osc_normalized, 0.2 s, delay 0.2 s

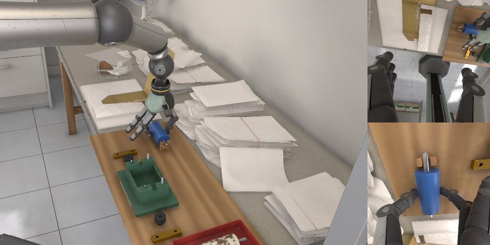R 627 -87 51, -1 -1 -100, -100 7 1, 39, tips 0 -30 145, 23 100 132, 0 27 146, -23 99 132. L 544 134 320, 0 0 -100, 0 -100 0, 126, tips 0 76 145, 23 -74 147, 0 -74 147, -23 -74 147. Base. Camera 174 -1005 726, 43 73 -53, 88 -48 6

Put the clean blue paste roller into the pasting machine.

[0.001, -0.001, 0.102, 0.000, 0.000, 0.000, 0.63, 0.000, 0.008, 0.002, 0.000, -0.015, 0.015, 0.000, -0.007, 0.003, 0.000, -0.027, 0.016, 0.000, 0.000, 0.000, 0.000, 0.000, 0.000, -1.00, 0.000, 0.000, 0.000, 0.000, 0.000, 0.000, 0.000, 0.000, 0.000, 0.000, 0.000, 0.000, 0.000, 0.000, 0.000]
